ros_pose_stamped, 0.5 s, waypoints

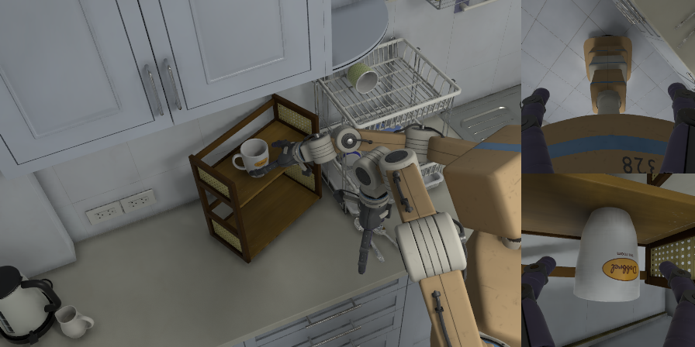R 704 -331 246, 84 -12 -53, 13 99 -1, 115, tips 0 -66 146, 0 65 147. L 284 -11 415, 0 0 -100, 0 -100 0, 126, tips 0 75 146, 0 -74 147. Camera 99 741 1445, 35 -60 -72, -91 -40 -11
right_pose: {position: {x: 0.7044, y: -0.3313, z: 0.2460}, orientation: {x: 0.053, y: 0.872, z: -0.037, w: 0.486}}
right_gripper: {position: 0.1148}
right_thumb: {thumb_x: 0.0000, thumb_y: -0.0661, thumb_z: 0.1460}
right_index: {index_x: 0.0000, index_y: 0.0654, index_z: 0.1467}
left_pose: {position: {x: 0.2838, y: -0.0113, z: 0.4153}, orientation: {x: -1.000, y: 0.000, z: 0.001, w: 0.001}}
left_gripper: {position: 0.1261}
left_thumb: {thumb_x: 0.0000, thumb_y: 0.0746, thumb_z: 0.1460}
left_index: {index_x: 0.0000, index_y: -0.0741, index_z: 0.1465}

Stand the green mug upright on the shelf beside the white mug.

right_pose: {position: {x: 0.5884, y: -0.4559, z: 0.3468}, orientation: {x: 0.266, y: 0.818, z: -0.174, w: 0.479}}
right_gripper: {position: 0.1146}
right_thumb: {thumb_x: 0.0000, thumb_y: -0.0664, thumb_z: 0.1457}
right_index: {index_x: 0.0000, index_y: 0.0656, index_z: 0.1466}
left_pose: {position: {x: 0.2839, y: -0.0114, z: 0.4153}, orientation: {x: -1.000, y: 0.000, z: 0.001, w: 0.001}}
